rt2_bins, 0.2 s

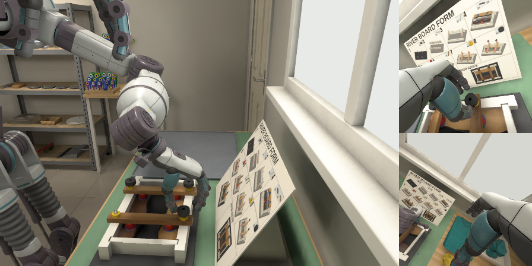R 497 -463 532, 0 0 -100, 100 0 0, 119, tips 21 -14 152, 30 130 154, 6 130 155. L 627 -240 109, -1 0 -100, -94 -35 1, 42, tips 21 -26 154, 33 -88 155, 9 -88 155. Base. Camera 699 -873 561, -5 93 -36, 100 5 -1

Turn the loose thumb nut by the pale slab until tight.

0 128 128 128 128 128 128 0 128 128 128 128 128 128 128 128 128 150 137 128 128 128 128 169 128 128 128 128 128 128 128 128 128 128 128 128
